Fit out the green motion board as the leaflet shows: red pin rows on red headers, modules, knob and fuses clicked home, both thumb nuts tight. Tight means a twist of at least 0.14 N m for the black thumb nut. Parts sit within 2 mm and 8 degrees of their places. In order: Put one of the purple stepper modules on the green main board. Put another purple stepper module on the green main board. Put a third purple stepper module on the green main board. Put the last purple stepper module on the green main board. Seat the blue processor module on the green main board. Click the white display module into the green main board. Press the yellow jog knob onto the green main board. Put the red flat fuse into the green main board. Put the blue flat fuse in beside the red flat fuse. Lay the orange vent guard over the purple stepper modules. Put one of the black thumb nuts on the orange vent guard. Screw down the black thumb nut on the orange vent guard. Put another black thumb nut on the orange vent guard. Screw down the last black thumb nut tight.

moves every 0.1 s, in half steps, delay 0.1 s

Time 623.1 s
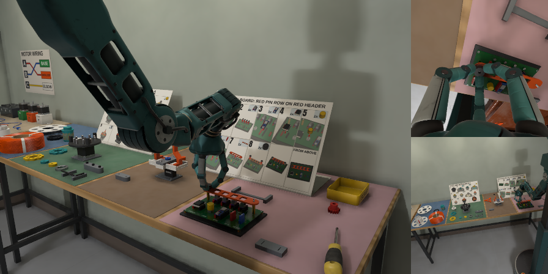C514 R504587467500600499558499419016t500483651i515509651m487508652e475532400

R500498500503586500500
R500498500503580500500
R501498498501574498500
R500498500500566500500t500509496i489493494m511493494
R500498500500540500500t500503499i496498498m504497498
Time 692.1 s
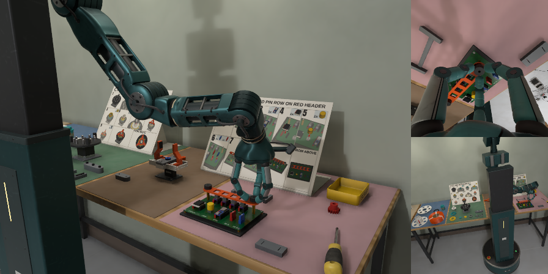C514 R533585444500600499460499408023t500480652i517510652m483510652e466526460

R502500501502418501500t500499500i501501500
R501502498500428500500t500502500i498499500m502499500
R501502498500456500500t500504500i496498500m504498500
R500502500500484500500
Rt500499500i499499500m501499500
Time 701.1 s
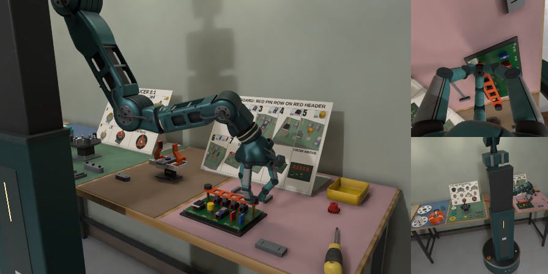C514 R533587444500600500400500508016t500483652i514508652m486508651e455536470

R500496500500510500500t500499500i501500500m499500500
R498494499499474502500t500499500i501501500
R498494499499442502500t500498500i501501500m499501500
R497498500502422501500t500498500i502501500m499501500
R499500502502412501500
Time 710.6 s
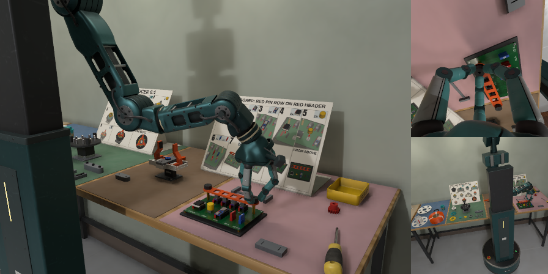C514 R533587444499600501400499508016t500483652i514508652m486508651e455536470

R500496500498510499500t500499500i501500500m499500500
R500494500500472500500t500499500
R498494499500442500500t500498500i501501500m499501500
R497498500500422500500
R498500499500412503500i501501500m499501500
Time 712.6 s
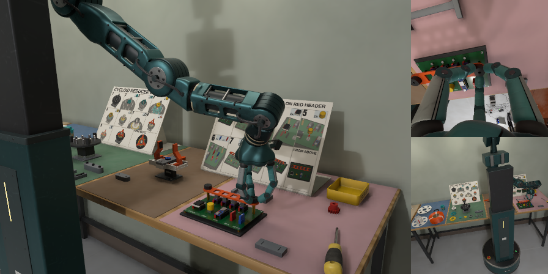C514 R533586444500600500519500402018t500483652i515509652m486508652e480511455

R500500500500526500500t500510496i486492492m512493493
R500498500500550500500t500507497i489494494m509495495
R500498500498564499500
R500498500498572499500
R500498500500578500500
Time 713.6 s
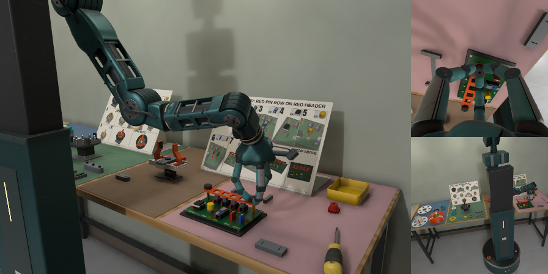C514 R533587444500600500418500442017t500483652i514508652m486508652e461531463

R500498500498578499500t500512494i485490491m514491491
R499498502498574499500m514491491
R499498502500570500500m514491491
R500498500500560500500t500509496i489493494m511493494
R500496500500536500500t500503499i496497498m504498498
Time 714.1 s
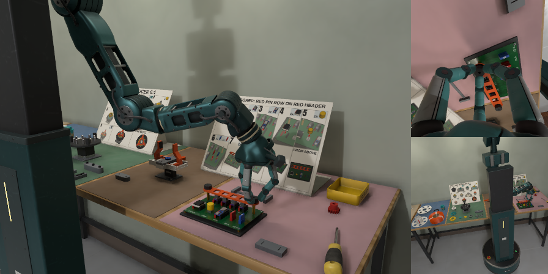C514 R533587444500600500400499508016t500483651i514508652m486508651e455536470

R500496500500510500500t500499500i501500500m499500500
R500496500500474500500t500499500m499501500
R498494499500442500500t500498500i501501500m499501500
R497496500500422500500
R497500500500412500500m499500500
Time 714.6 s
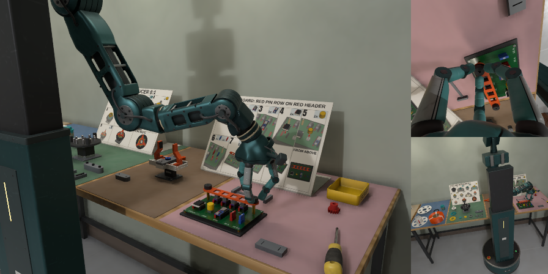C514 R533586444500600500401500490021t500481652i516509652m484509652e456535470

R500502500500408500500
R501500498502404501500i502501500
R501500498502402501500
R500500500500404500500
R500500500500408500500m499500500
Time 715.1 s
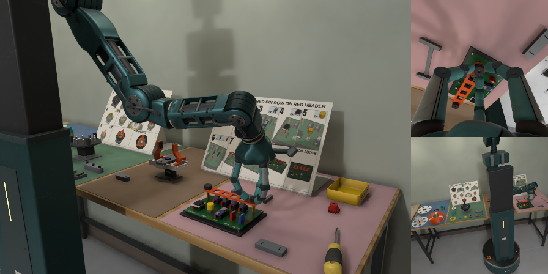C514 R533586444500600500445500417023t500480652i518510652m483510652e464528461

R500498500502410501500t500499500
R502500501502416501500
R503502500500428500500t500502500i497499500m502499500
R500504500500456500500t500504500i496497500m504498500
R500502500500488500500
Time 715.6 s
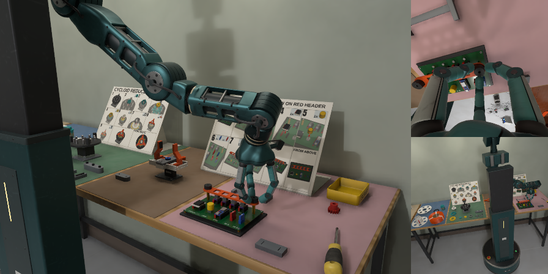C514 R534586444500600500516500401022t500481652i517510653m483510652e478514456

R500500500500524500500t500499500i499499499m501500500
R498500499500550500500t500504498i493496496m506496496
R498500499500564500500t500510496i487493493m513493493
R499500502500572500500t500513494i484491491m516491491
R499500502500578500500
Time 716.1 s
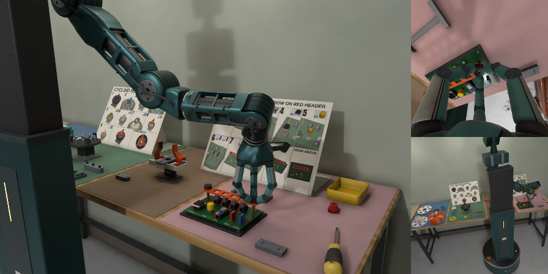C514 R533586444499600500481500402017t500483652i514508652m486508651e474519457

R499500502500580500500
R499498502498584499500
R500498500498584499500m514492492
R500498500498584499500
R500498500498582499500
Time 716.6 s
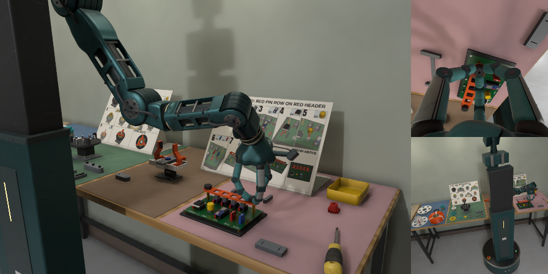C514 R533587444499600500418499442016t500483652i514508652m486508651e462530463

R500498500500578497500
R500498500501574498500
R500498500500568500500
R500498500498560499500t500509496i489493494m511493494
R500498500498538499500t500503499i496498498m504498498
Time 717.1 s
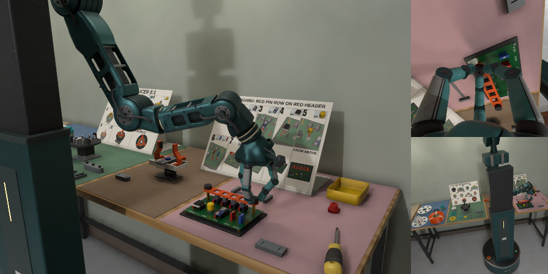C514 R533587444500600500400500508016t500483652i514508652m486508651e455536470

R500496500500510500500t500499500i501500500m499500500
R500496500500472500500t500499500i501501500
R500494500500442500500t500498500i501501500m499501500
R498496499499422502500
R498500499500412503500
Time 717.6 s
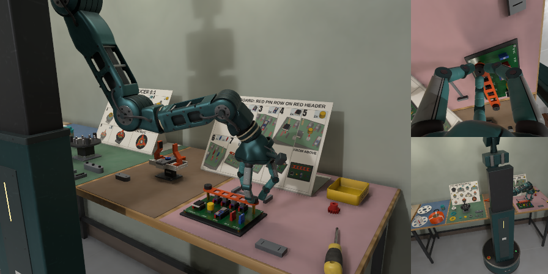C514 R533586444500600500400500490021t500481652i516509652m484509652e455536470

R500500500502408501500
R500500500503404500500i501501500m499501500
R500500500500402500500
R500500500500404500500t500499500i502501500
R500500500502408501500m499501500
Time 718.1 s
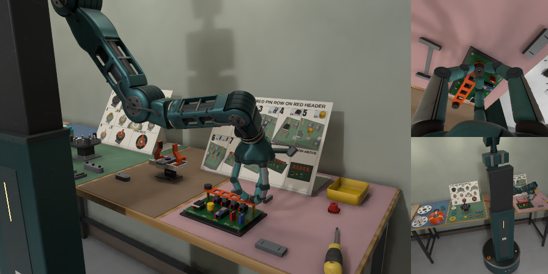C514 R533586444500600499445499417023t500480652i517510652m483510652e464528462

R501500498502410501500
R503500500500416500500t500499500m499501500
R502502501500428500500t500502500i498499500m501499500
R500502500500456500500t500504500i496498500m503498500
R500502500t500504500
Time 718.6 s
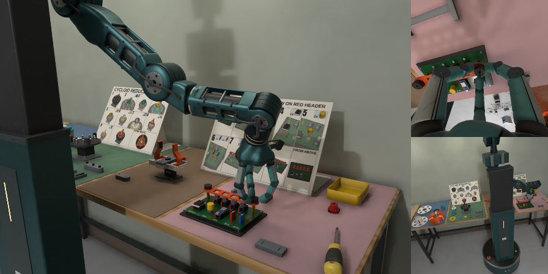C514 R533586444500600500516500401024t500480652i518510652m482510652e478514456

R500502500500498500500t500504500i496498500m503498500
Rt500502499i498499499
Rt500506497i491495495m508495496
Rt500511494i485491491m514492492
Rt500513493i484491490m516491490
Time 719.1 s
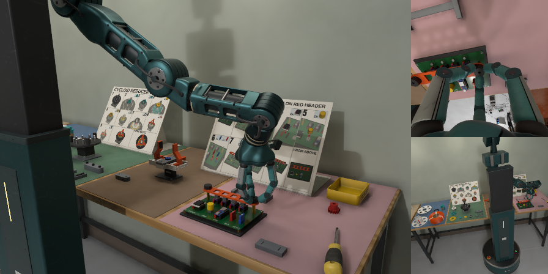C514 R533586444500600500519500402018t500483652i515509652m485508652e480512455

Rt500512494i484491491m515491491
R498498499500514500500
R498498499500538500500
R500498500500558500500m514492492
R500498500500568500500
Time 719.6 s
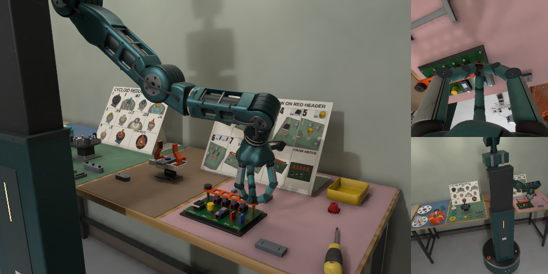C514 R533587444500600500500500400016t500483651i514508652m486508651e477515456

R498498499500574500500
R498498499500578500500
R500498500498582499500
R499498502498584499500
R497498500500584497500
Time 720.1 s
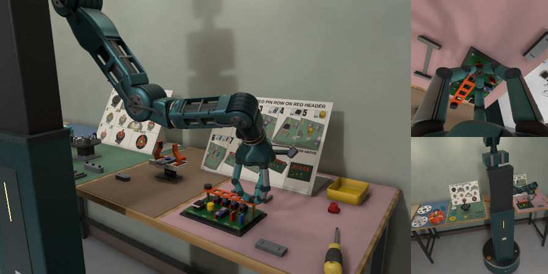C514 R533587444499600500434499425016t500483651i514508651m486508651e465527461

R498498499501582498500
R500498500500580500500
R500498500498578499500
R499498502498572499500
R500498500500566500500
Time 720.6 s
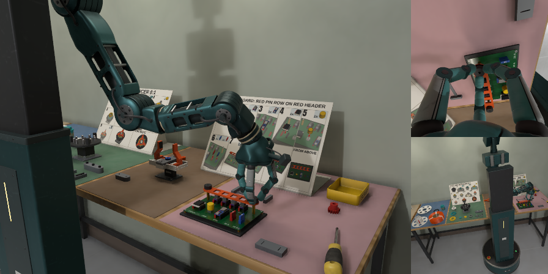C514 R533587444500600500401500490016t500483652i514508652m486508651e456535468

R500498500500548500500t500506497i492495496m507496496
R500496500500524500500t500499500i499500500m501500500
R500496500500492500500i501500500m499500500
R500494500499456502500t500499500i501501500m499501500
R497494500499430502500t500498499i501501499m499501499
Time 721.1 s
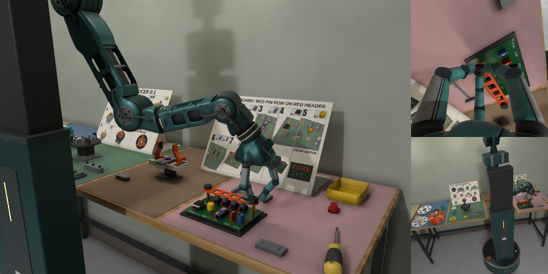C514 R533586444500600500401500510020t500482652i516509652m484509652e455536471

R497498500500416500500
R500500500501410498500t500499500
R500502500502406501500i501501500
R501500498502404501500t500499501i502501501m499501501
R501500498500402500500m498501501
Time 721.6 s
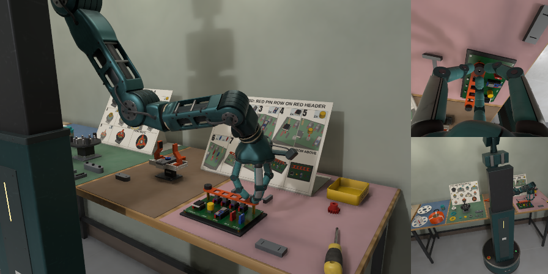C514 R533586444499600500424499435023t500480652i517510651m483510651e460532464

R500500500500404500500
R500500500502408501500
R501500498502414501500t500499500
R501500498500422500500
R502502501500442500500t500504500i496498500m503498500
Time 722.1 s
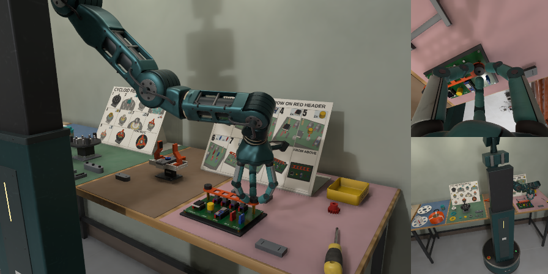C514 R533586444500600500499500400026t500479652i518511652m482511652e474518457

R500502503500470500500
R500502500500506500500i496498500m504498500
R498500499500538500500i499500500m504498500
R498500499500560500500t500503499i495497498m504497498
R500500500500570500500t500508496i489494494m509495495
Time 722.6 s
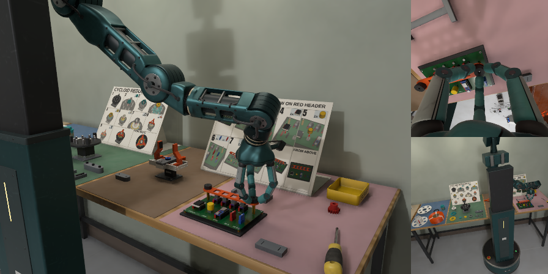C514 R533586444500600500501500400019t500482652i516509653m485509653e477515456

R500500500500576500500t500513494i483490490m514492491
R500500500500578500500t500513493m514492491
R499500502500582500500
R499498502500584497500t500512494i485491491
R500498500498582499500i485491491m513492492
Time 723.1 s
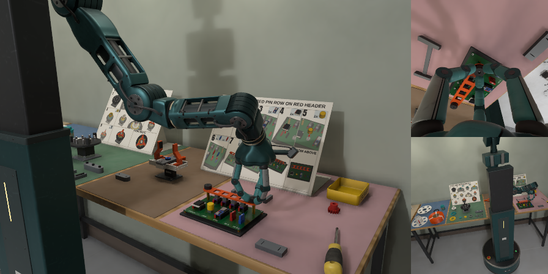C514 R533587444499600500434500425016t500483651i514508652m486508651e465527461

R500498500500582500500i485491491
R500498500498580499500
R500498500498576499500
R500498500498572499500
R500498500500566500500
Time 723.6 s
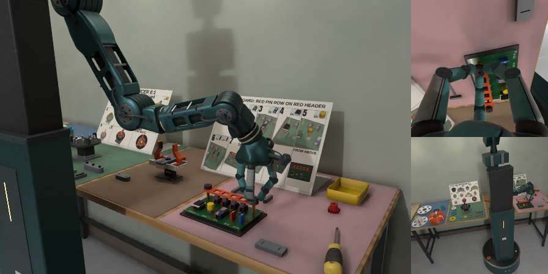C514 R533587444499600500401499489016t500483651i514508652m486508651e456535468

R500496500500550500500t500506497i493495496m507496496
R500496500500526500500t500499500i500500501m501500500
R500496500498492499500i501500500m499500500
R500494500500456500500t500498500i501501500m499501500
R499496502500430500500i501501499
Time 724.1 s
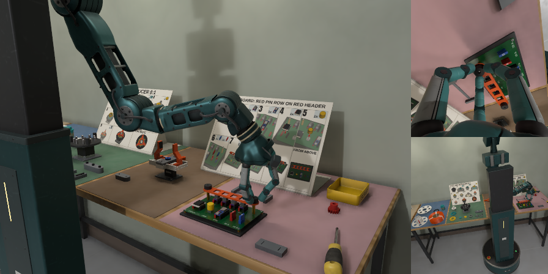C514 R533586444500600500401500511020t500481652i515509653m484509652e455536471

R499498502502416501500
R500500500502410501500
R500500497500406500500
R498500499500404500500i502501500m499501500
R500500500502402501500t500499500m498501500
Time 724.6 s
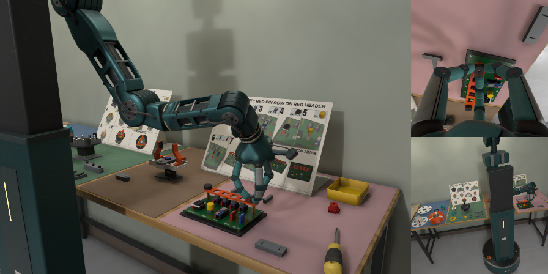C514 R533586444500600499424499435022t500480652i516509652m484509652e460531464

R500500500502404501500
R501500498500408500500
R501500498500414500500t500499501m499501501
R502502501502420501500i501500501
R502502501502442501500t500504501i497498501m503498501
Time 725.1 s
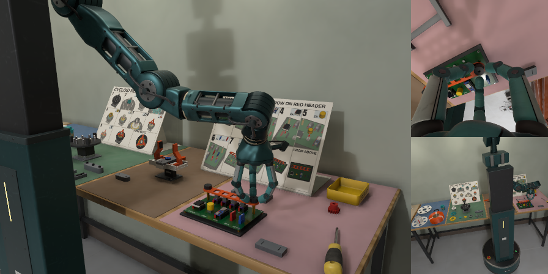C514 R533586444500600500499500400026t500479652i518510652m482511652e474519457

R500502500500472500500
R498502499500492500500t500505500i495497500m505497500
Rt500502498i497498498m503498498
Rt500507496i492495495m508495495
Rt500511494i486492491m514492491
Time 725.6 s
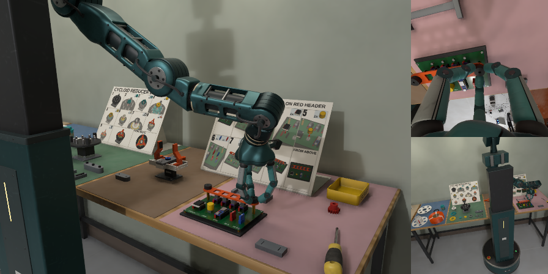C514 R533586444500600500519500402019t500482652i516509653m485509653e480511455

R500500500t500513494i484491490m515491491
R500498500500514500500i485491491
R500498500500538500500
R500498500498558499500
R500498500498570499500
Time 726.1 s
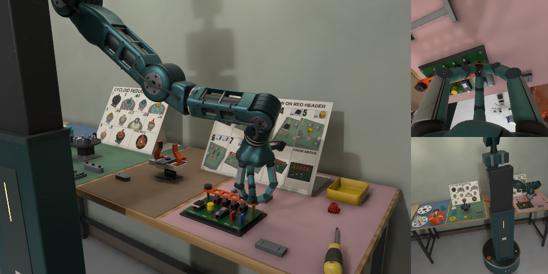C514 R533587444499600500501500400016t500484652i514508651m486508651e477514456

R498498499500576500500
R498498499500580500500
R498498499498582499500
R498498499498582499500
R498498499500584497500
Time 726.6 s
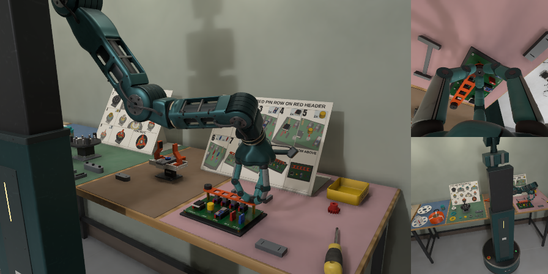C514 R533587444499600500434499425016t500483652i515508651m486508651e465528461

R500498500500584497500
R500498500500582500500
R500498500500578500500
R500498500500572500500
R500498500498568499500
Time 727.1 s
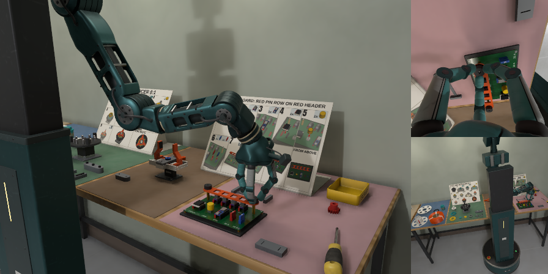C514 R533587444500600501401500489016t500483652i514508651m486508651e456535468

R499498502498550499500t500506497i493496496m508495496
R500498503500526500500t500501500i501500500m501500500
R502498501500492500500t500499500i501501500m499500500
R500496500499456502500t500499500i501501500
R497496500500432503500t500498500i501501500m499501500
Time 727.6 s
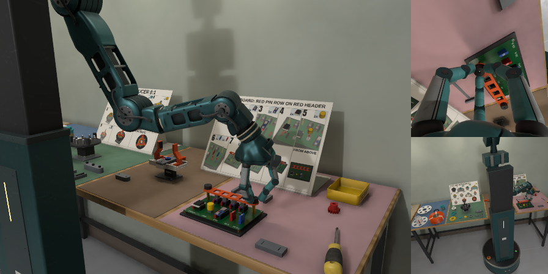C514 R534586444500600500400500510020t500482652i516509652m484509652e455536471

R497498500502418501500
R500500500500410500500m499501500
R500500500500404500500
R501500498502402501500
R501500498502404501500t500499500i501500500
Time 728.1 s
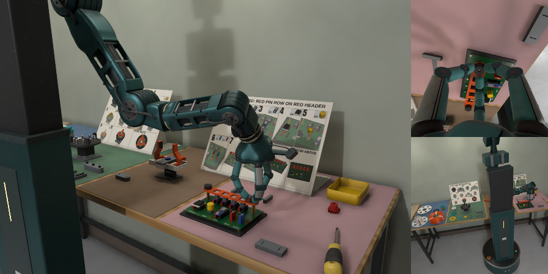C514 R533586444500600499425499434023t500480652i517510652m483510652e460532464

R501500498502404501500m499501500
R500500500502408501500t500499500i501501501
R500500500501414498500t500499500
R500504500500420500500i501501500
R500504500500442500500t500505500i496498500m504498500
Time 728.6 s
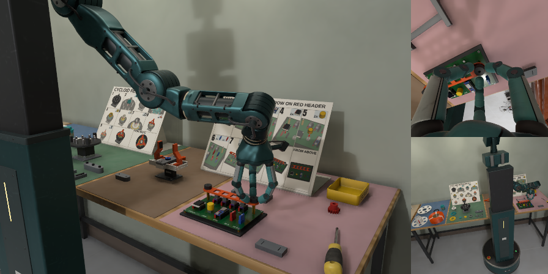C514 R533586444500600500500500400025t500479652i518510652m482510652e474518457

R500500500502472501500t500505500
R500500500t500505500
Rt500502499i498499499m502499499
Rt500506497i492495495m507496496
Rt500510495i486492492m513493493
Rt500512493i483490490m515491491
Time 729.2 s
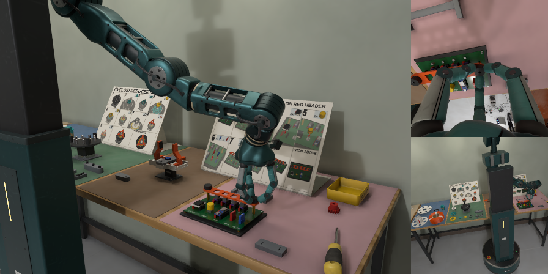C514 R533586444500600501519501402017t500483652i515509652m486508652e480511455

Rt500512494i484491491
R500498500498514499500t500508496i489494494m509495495
R500498500498538499500
R500498500500558500500
R500498500500570500500i489493494m510494495
R498500499500576500500t500510495i487492493m512493493
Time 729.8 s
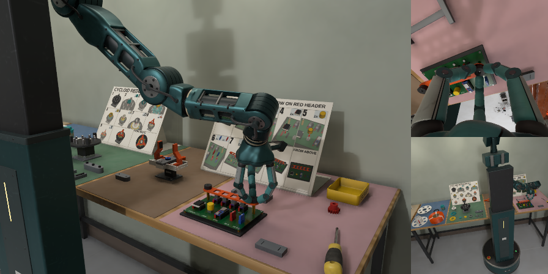C514 R533587444499600500494500400017t500483652i515509652m486508651e475517456

R498500499498580499500t500511495i486491492m514492492
R500498500498582499500t500512494i485491491m514492492
R499498502501582498500t500513494
R500500500501584498500
R499500502500584500500
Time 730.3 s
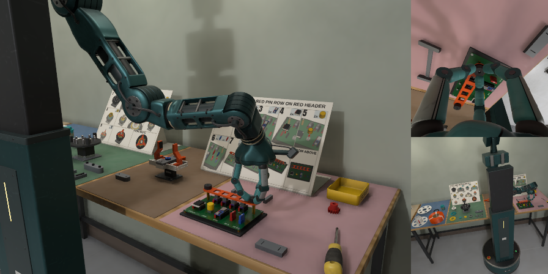C514 R533586444499600500429500430016t500483652i514508651m486508651e463530462

R499500502498582499500i487492493
R500500500498578499500
R499500502500574500500
R499500502500568500500
R500500500500550500500
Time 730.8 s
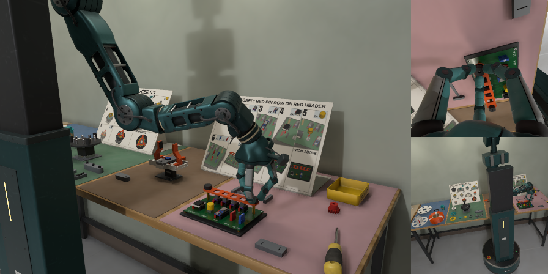C514 R533586444500600500400500496016t500483652i514508651m486508651e456535469

R502500501500524500500
hold
Rm514490492
Rm514490492
Rt500506497i493496496m508495496
Rt500499500i499500500m501500500
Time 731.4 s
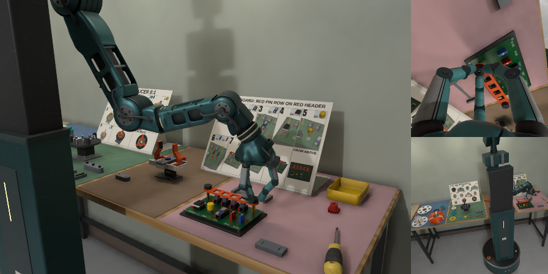C514 R533586444500600500402500518016t500484652i514508651m485508652e455536471

Ri501500500m499500500
Rt500498500i501500500m499501500
Rt500498500i501501500m498501500
Rt500498500
Ri501500499
hold
R497498500500484500500
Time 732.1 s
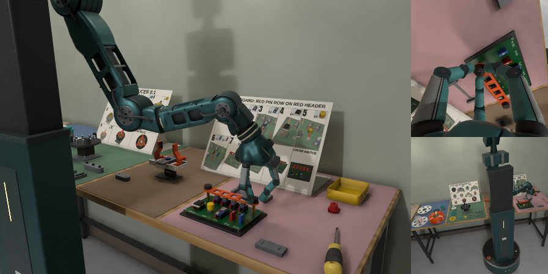C514 R534586444500600500402500518023t500480652i517510652m483510652e455536471

R497496500500456500500m500500499
R500496500500432500500i501500501
R501498498500418500500m499500500
R501498498500410500500
R501500498500406500500t500499500i501500500
